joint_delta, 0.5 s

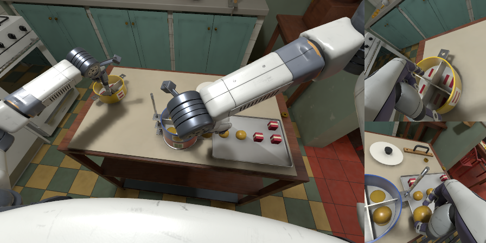R joints 104 10 -108 127 76 -102 164, 390 -34 172, 7 7 -100, 69 -72 0, 21, tips 15 21 125, 15 69 125, 7 45 63, -10 42 56, -22 41 51. L joints 46 57 -48 92 37 -72 59, 617 418 92, 0 0 -100, -87 -49 0, 60, tips 15 4 125, 15 -98 126, 6 -43 74, -10 -40 66, -21 -39 59. Torso joints 742. Base. Head 7 56. Camera 120 10 602, 56 7 -83, 13 -99 0

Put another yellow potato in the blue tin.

R475384529289499505396484t501509498i501491498m500500500r500500500l500500500 L500500500500500500500499t501499500i500500500m500500499r500500500l500500500 E501500
